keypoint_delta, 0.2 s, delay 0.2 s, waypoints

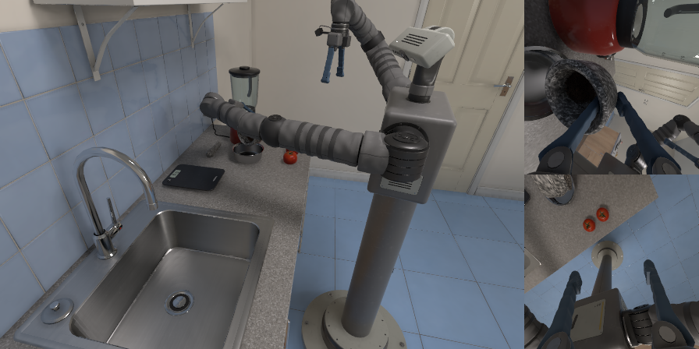R 289 265 1193, 0 100 0, 60 0 80, 124. L -32 468 1240, 62 46 63, 33 -89 33, 14. Camera 1563, 1 52 85, 100 -1 0

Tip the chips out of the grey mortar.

R501500500500499499498500500 L489524478494446521511426536
